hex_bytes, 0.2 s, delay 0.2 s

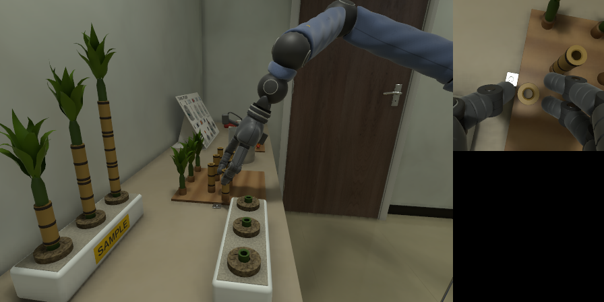R 3 257 613, -44 90 1, 1 0 100, 32, tips 0 -27 176, 15 27 178, -15 27 178. Base. Camera 344, 0 29 96, 100 -1 0

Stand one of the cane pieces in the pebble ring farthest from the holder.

7F07F67EB800800800D3280082C7FE8007E47F88007EA7F8800800800
